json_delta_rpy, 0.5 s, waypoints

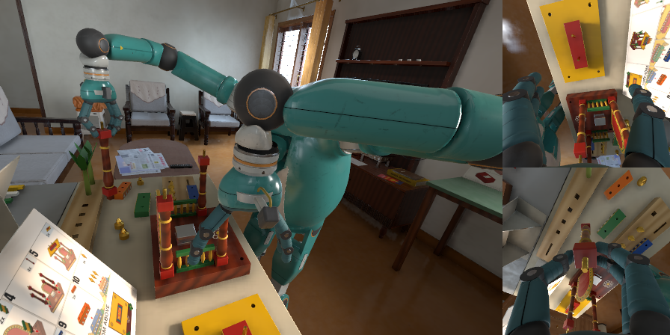R 503 -329 319, 1 -1 -100, -95 -30 -1, 26, tips 0 -23 145, 12 20 146, -12 20 146. L 461 260 273, 1 0 -100, 86 -51 1, 126, tips 0 74 145, 12 -73 147, -12 -73 147. Base. Camera 673 456 539, -67 -63 -38, -72 69 12

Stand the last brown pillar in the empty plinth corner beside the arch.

{"right": {"position": {"x": -70.0, "y": 103.8, "z": 7.3}, "rotation": {"roll": 0.4, "pitch": 0.5, "yaw": 36.0}, "grip": 0.09, "thumb": {"thumb_x": 0.0, "thumb_y": 22.7, "thumb_z": -9.1}, "index": {"index_x": 0.0, "index_y": -17.3, "index_z": -6.3}, "middle": {"middle_x": 0.0, "middle_y": -17.9, "middle_z": -6.8}}, "left": {"position": {"x": 0.0, "y": 0.5, "z": -0.1}, "thumb": {"thumb_x": 0.0, "thumb_y": -1.0, "thumb_z": 0.0}, "index": {"index_x": 0.0, "index_y": 0.3, "index_z": 0.1}, "middle": {"middle_x": 0.0, "middle_y": 0.5, "middle_z": 0.2}}, "base": {"forward": 0.1, "left": -0.1, "turn_left": 0.0}}
